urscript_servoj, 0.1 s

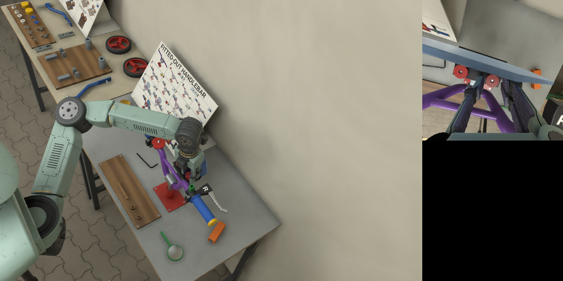R joints -55 110 78 103 72 93 -68, 722 -2 164, 11 0 -99, 30 -95 4, 34. Torso joints 600. Base. Camera 256 -554 1263, 44 45 -78, 82 -56 14
servoj([-0.9616, 1.9282, 1.3554, 1.7899, 1.2585, 1.6175, -1.1946])
rq_move(183)
set_torso([0.600])
set_base([0.000, 0.000, 0.0000])

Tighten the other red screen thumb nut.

servoj([-0.9616, 1.9302, 1.3555, 1.7897, 1.2567, 1.6183, -1.6775])
set_base([0.000, 0.000, 0.0001])
